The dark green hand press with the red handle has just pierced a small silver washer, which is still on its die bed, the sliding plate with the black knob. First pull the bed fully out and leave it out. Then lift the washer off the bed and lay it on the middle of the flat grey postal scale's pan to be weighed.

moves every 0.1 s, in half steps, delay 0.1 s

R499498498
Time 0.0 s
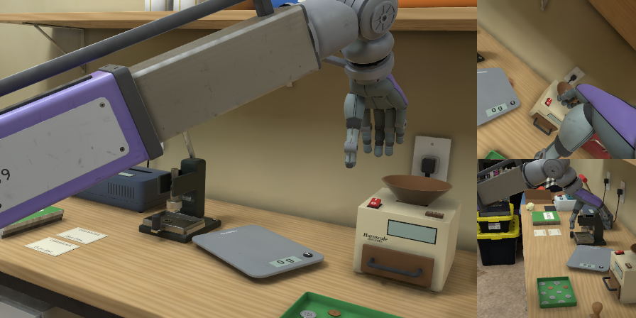C512 R549534438500600500550500587093t515490622i521603619m504605623r487605619l472601598e517494403

Rm500499500
Ri498500500m500485501r500493502l500498501
Ri496500500m500461494r500464501l501481507
Ri495500500m501443477r501442485l504457503
Rm502449466r503440464l509440482
Rm502471471r504462462l509452467
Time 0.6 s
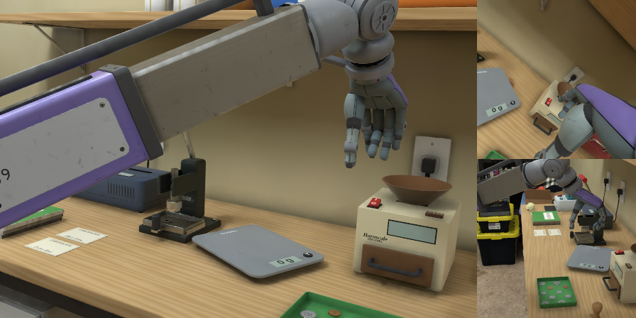C512 R549534438500600500550500587068t515490622i516603619m505542598r490540598l477547595e517494403

Rr503484473
Rm501497494r501498490l502495487
Rr500499495l502498494
R490502503500504500500t500504500i499497501r500499496l501499497
R476506510502510499500t500506500i499495501m500500499r500499497
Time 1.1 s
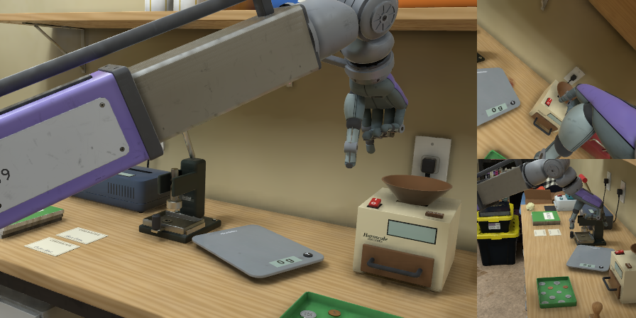C512 R548535439500600500551500586062t515492622i515602619m507536587r491532579l481532571e517494403

R454514520503520501500t500508500i500493502
R434520530503530501500t500505500i500497501
R419524536504538502500t500506500i500496501
R411526539505540501500t500505500i500494502
R410526540505540501500t500506499i500491498
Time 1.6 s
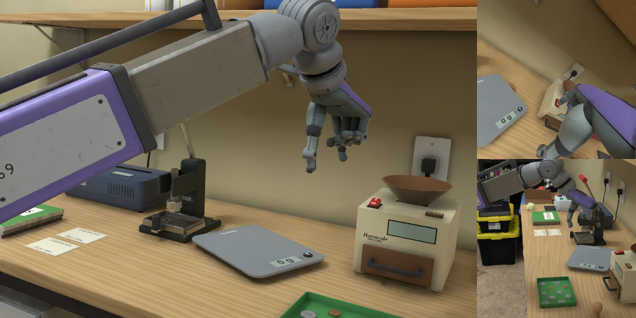C512 R533539445499600503570499571049t515501622i515594621m507536587r491532578l481532571e497500409

R411528541503540501500t500509492i500491493
R411526541504542502500t500511487i500491488
R410528540504542502500t500509487i501491486
R411526539505542501500t501509491i501490490
R412528540504540502500t501505496i501496495
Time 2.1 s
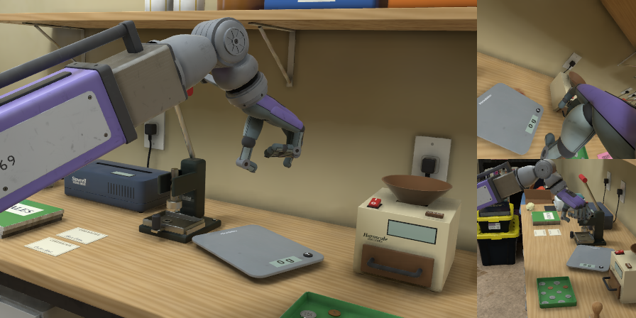C512 R511546455500600506590497543027t516515608i516578607m507536587r491532578l481532571e471507420

R412526540504540502500t501505497i501497498
R411526541504540502500t501504498i501496500
R410528540505542501500t500504498i500495500
R411528541505542501500t500501500i500499500
R413528542504542502500t501507498i501494498m500499498r500499497l501500498
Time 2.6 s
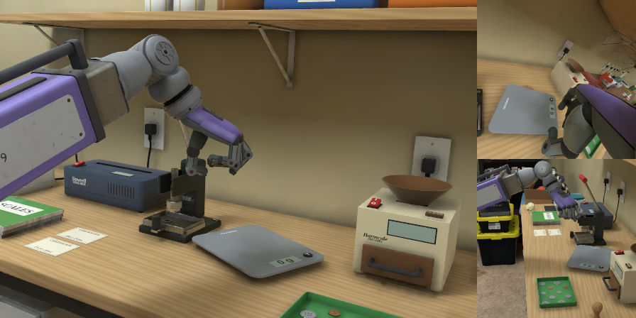C512 R489553464502599510599497510018t517522605i517573605m507536587r491532578l481532571e449513433

R414526547505540504500t500501500i500498500m499500500r500500499l501500500
R416528550505540504500t500503499i500497499
R418528553504540502500t500499500i500501501m500501501r500500501
R424532557504538502500
R429538561504532502500
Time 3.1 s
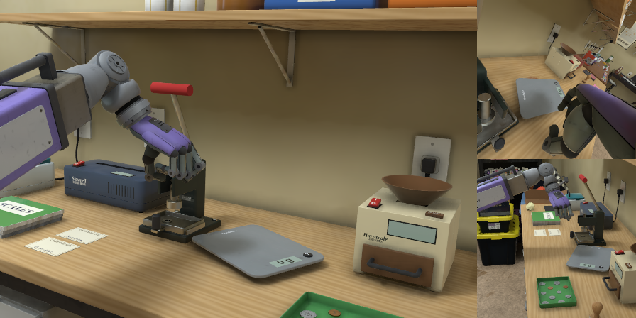C512 R469561477504599512597499476014t517525604i518571605m506536586r491531578l482532570e431519450

R445550560504522502500
R464562556
R483564545
R497550530
R504530514
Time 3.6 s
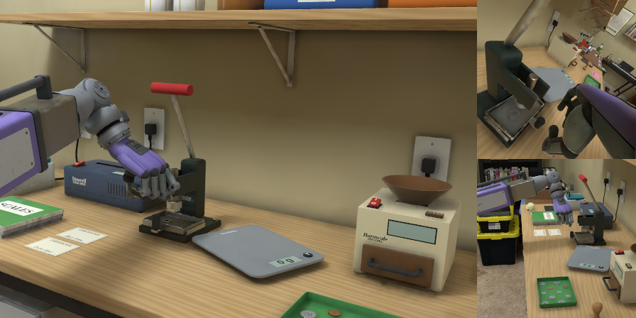C512 R460574489505599513594499467015t517524604i518571605m506537587r491531578l482532570e425529464

hold
hold
R501498497
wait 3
R501498497
R502496496
hold
R501498497
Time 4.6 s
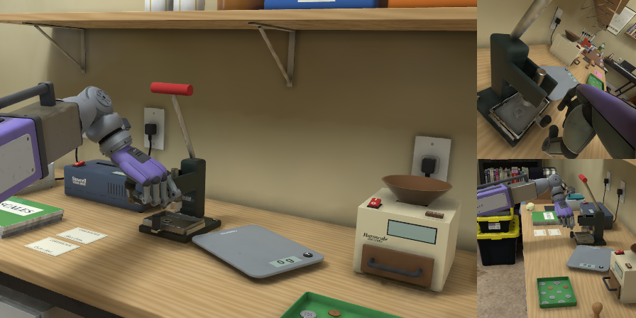C512 R461576489505599513594500467015t517524604i518571605m506537587r491531578l482532570e425530464

hold
hold
R503508501
R506518506t500501500i500499500
R506530510500502500500t500502499i500497499m500499499r500500499
R506534510t500501500i500499500m500499500
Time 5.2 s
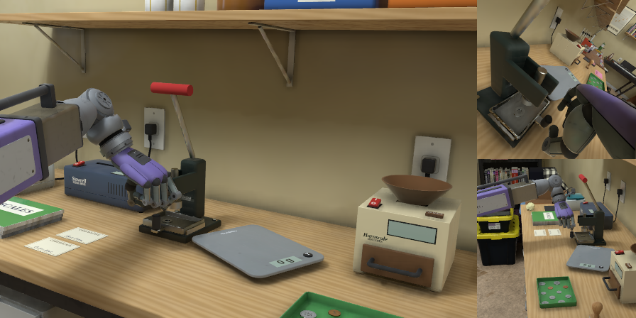C512 R461578490505599513594500467014t517525604i518570605m506537587r491531578l482532570e426533465

R505532509t500502500i500498500
R503524505t500501500i500500501m500500501
R501514502
Rm500501500
Ri500500499
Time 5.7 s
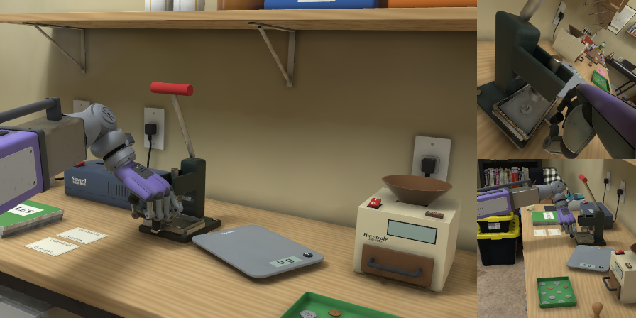C512 R462584492505599513594500466011t517527603i518569606m506536587r491531578l482532570e426538467

Rt500501500i500498499
Rt500504500i500495499
hold
Rt500504501i500495500
Ri501495499
Rt500502500i500498499
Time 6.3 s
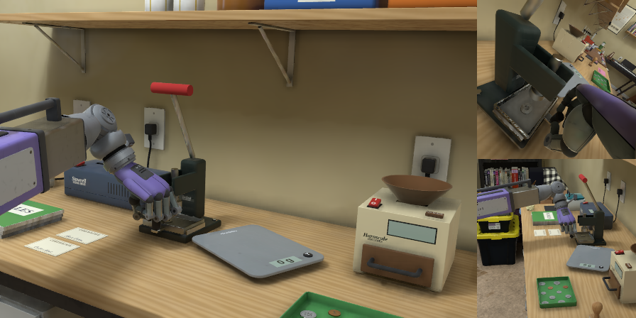C512 R462584492505599513594500466004t517531604i518564605m506536586r491531578l482532570e426538467

Rt500502500i500501500
Rt501503500i500501500
Rt500503500
hold
Rt500500499i500497499m500499499
Rt501503497i501494497m500498496r500499496l501500497
R500498496t501505497i501493497l502499496
R494498485m500498496r500499496
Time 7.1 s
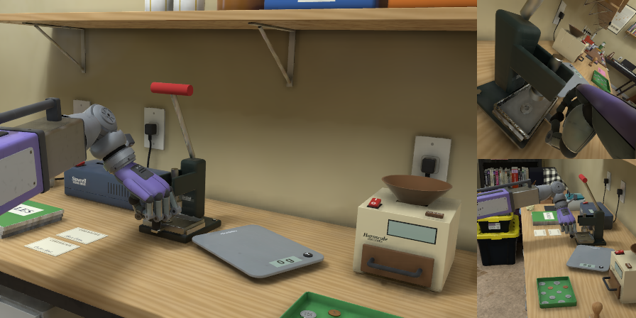C512 R462585492505599513594500466000t518534604i518563604m506535584r492531576l482532568e426538467

R485496471t500506497i501494497m500498496r500499496l502499496
R475496454m500498496r500499496l501499496
R469498444m500499496r500499496l501499496
R463498438m500499496r500499496l501499496
R464498440m500499496r500499496l501500497
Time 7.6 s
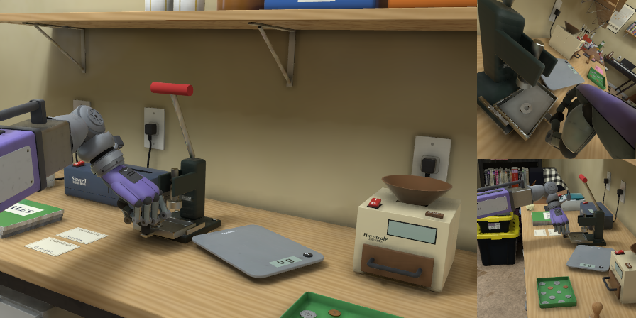C512 R456585482505599514594500466000t518534604i518563604m507533578r492529571l483530562e421538456

R470496450m500499496r500499496
R479496461m500499496r500499496l500501498
R486498473
R492498482m500500497r500500496l500501498
hold
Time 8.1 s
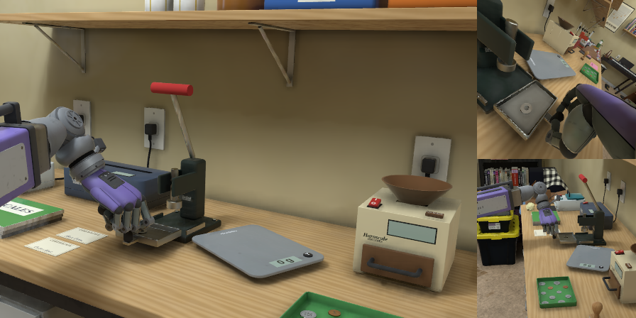C512 R451584473505599514594500466000t518534604i518563604m507532572r492528566l483531558e417538448

hold
Rm500501498r500501498
hold
hold
R501498497
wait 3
Rt500503498i501496498
Rt500501500i500499500r500500499
Rt500499500i500501500r500499500
Rr499500500
Rt500499500i500501500r500501500
Rt500498500i500501500r500501500
Rt500497500i499503500
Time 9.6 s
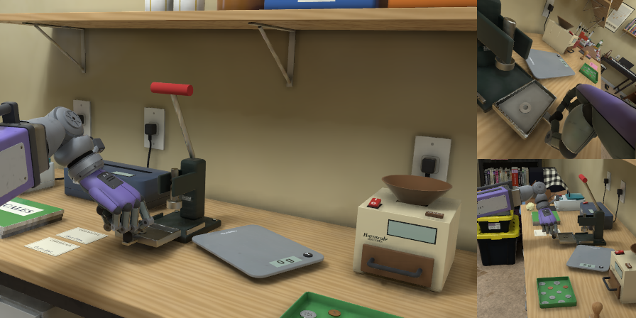C512 R451584473505599513594500466002t518532604i518565605m507533570r492529565l483531557e417538448

Rr500500499
Rt500498500i500501500m500500504r500500503l500500502
Rm500502509l500499506
R502494499t500497500i500502500m500502509r499499506l500500506
R499480498499500503500t499496500m500503509r499501508l500501509
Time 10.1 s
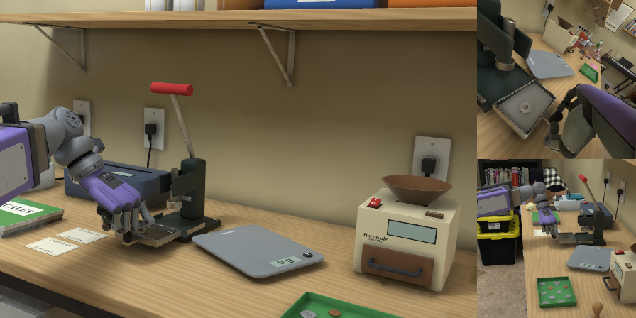C512 R451584473505599513594500466007t518529604i518567605m507534577r492529569l483530561e417538448

R500470504497500507500t499497500m500501504
R499468522491500517500m500501503r500502505l500501505
R501474541488500526500m499501503
R500484556484500533500r500501502l500501502
R499498561484500533500m500501503l500501502
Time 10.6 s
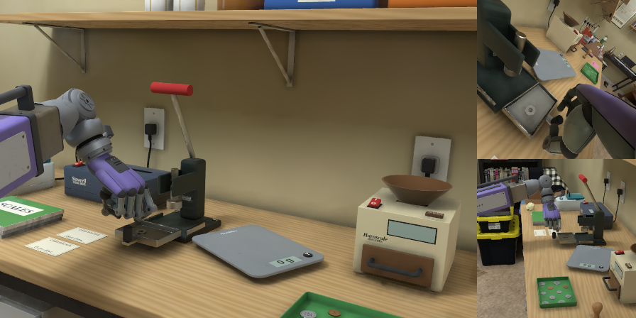C512 R450578479490599505593511466011t517526604i518569605m506536584r492531577l482532568e423530458

R500512558484500533500l500501502
R501524548487500529500m500500502l500500502
R501528530492500518500m500500502
R500524512496500509500
R500514500
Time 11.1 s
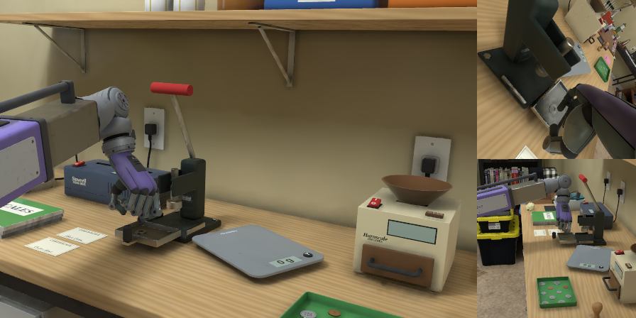C512 R449583489471596496590525464012t517526604i518569605m506536587r492531578l482532570e431531474

hold
hold
hold
R502504499
R500510500
R500512500
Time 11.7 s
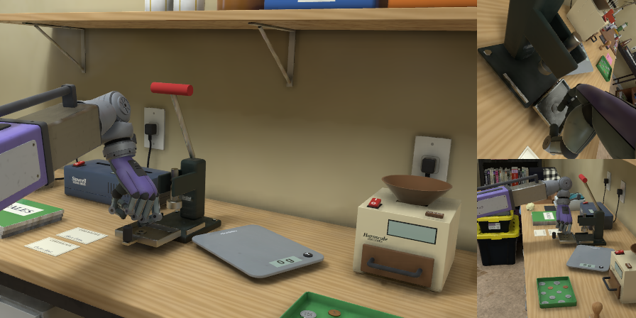C512 R449585489471596496590525464012t517526604i518569605m506536587r492531578l482532570e431533474

R501510497
R501506497
R502502496
R510502497
R519502493i499502501
